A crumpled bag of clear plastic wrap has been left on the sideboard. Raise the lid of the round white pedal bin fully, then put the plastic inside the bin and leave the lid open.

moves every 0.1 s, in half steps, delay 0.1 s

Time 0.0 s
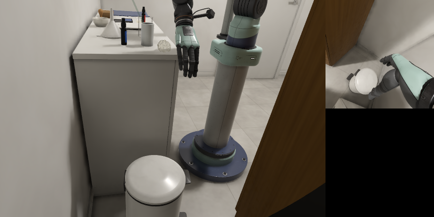C530 R530561434500600500518500402096t515488623i521606624m504606625r487607622l472604602e567436500

hold
R500502500
R502506500502498500500
R504516498506494500500
R508528497510488503500e489514481
R512540495514484503500e484522475
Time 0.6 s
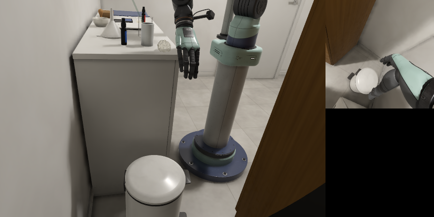C530 R531563434500600502520502402096t515488623i521606624m504606625r487607622l472604602e567436499

R516552497518480503500e482528467
R516564497522476506500e481536456
R516574497525470508500e480544450
R514582495527466510500e480550444
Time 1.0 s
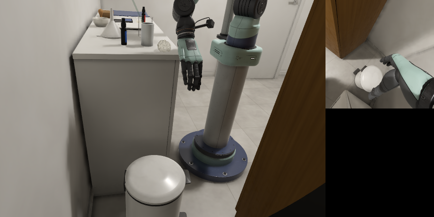C530 R534573434496599514533514407096t515488623i521606624m504606625r487607622l472604602e564441493

R514590495529464512500e483558439
R512596495529462516500e485564435
R511600493529458518500e489572431
R509602491529456520500e493578429
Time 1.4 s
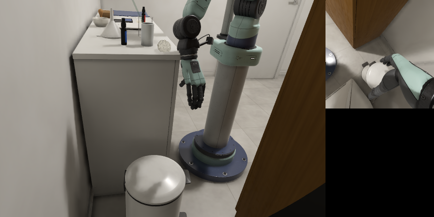C530 R535590433483594529551534421096t515488623i521606624m504606625r487607622l472604602e560451482

R505606486526454524500e499584428
R503606482524452526500e505588428
R504606478522452526500e511592431
R504604474518452527500e515594435
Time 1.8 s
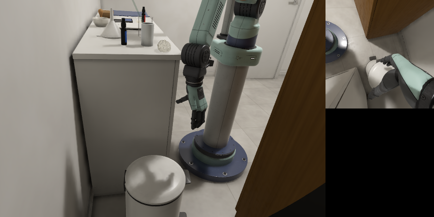C530 R535609431460584536565554446096t515488623i521606624m504606625r487607622l472604602e559466469

R506602470514452527500e521594439
R511600465512452527500e526594444
R513596463510452525500e530594450
R517590461506454523500e531590456
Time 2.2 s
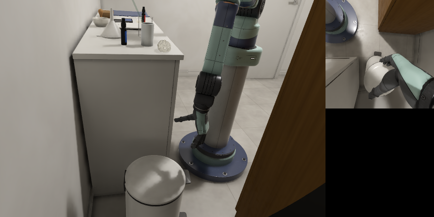C530 R536627425437572529567569472096t515488623i521606624m504606625r487607622l472604602e562484457

R519584463502456520500e533582464
R523576464501460518500e532576470
R523570466501464516500e532570474
R522560470499468514500e530562480
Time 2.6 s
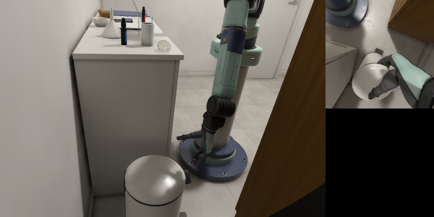C530 R539642417423562512562578492096t515488623i521606624m504606625r487607622l472604602e568500450

R524552476499472510500e525552486
R521542482499476508500e521542490
R517532485500482506500e517532493
R511522489498488504500e512522495
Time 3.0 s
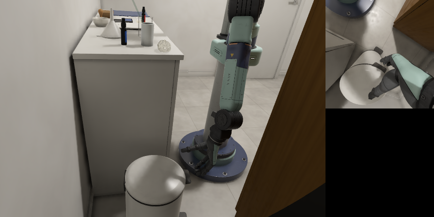C530 R543651412418557498557582502096t515488623i521606624m504606625r487607622l472604602e573511447

R506512494498494502500e506512496
hold
hold
hold
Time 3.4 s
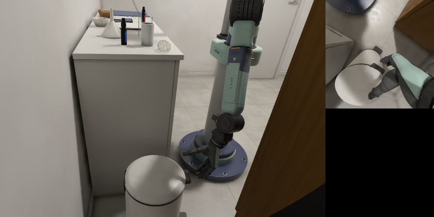C530 R544653411417556494556583504096t515488623i521606624m504606625r487607622l472604602e574514447

R498524500
R494546500
R480562500
R464552497
R452530496
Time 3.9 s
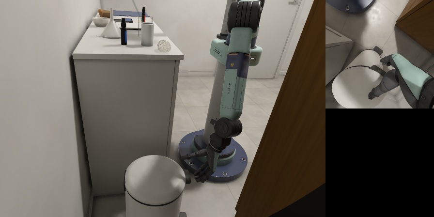C530 R542660411417556495556583504096t515488623i521606624m504606625r487607622l472604602e574520447

R452502496
R466476497
R484460499500500502500
R494440498500500506500
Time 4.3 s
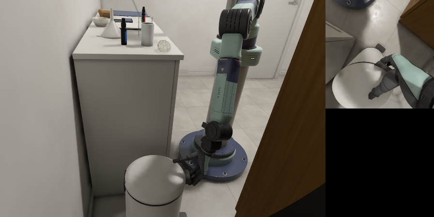C530 R534662411417556494556583504096t515488623i521606624m504606625r487607622l472604602e568524450

R494422498499500508500
R486404499499500512500
R480394498499500514500i500497501
R470390498499500518500e522408498
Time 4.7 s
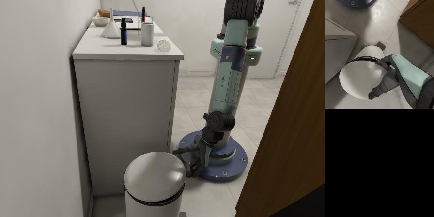C530 R533649411415552494552585503096t515488623i521608623m504606625r487607622l472604602e571512448

R458388497499500518500i500497501e516414505
R448392496500500520500i499497501
R438396495500500520500
R428402495500502520500
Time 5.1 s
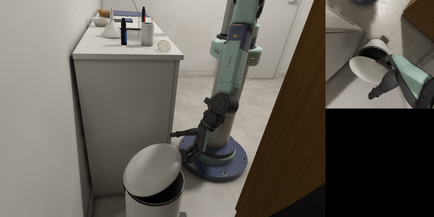C530 R526629410410543493543590503096t515488623i521606624m504606625r487607622l472604602e575495448

R420408494498502520500i500498501
R412416493498500520500
R408424493498500520500
R402434493498500520500
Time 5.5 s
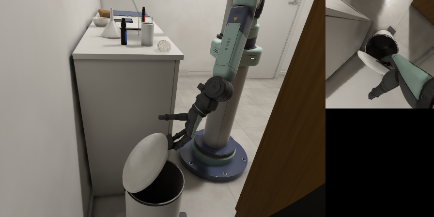C530 R512611409405532493532595502096t515488623i521605624m504607625r487607622l472604602e575486451

R400444492498500520500
R400456492499500518500i501499500
R404468493499500518500e471518508
R414480494499500516500
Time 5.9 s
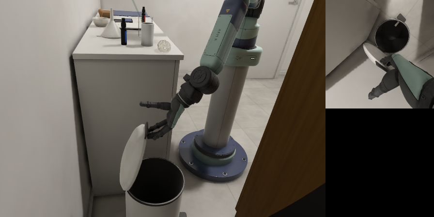C530 R494600408402520493520598501096t515488623i521604625m504607625r487607622l472604602e572485452

R424488494499500514500i500503499
R434492493499500512500
R444496496499500510500i500506498
R466498497
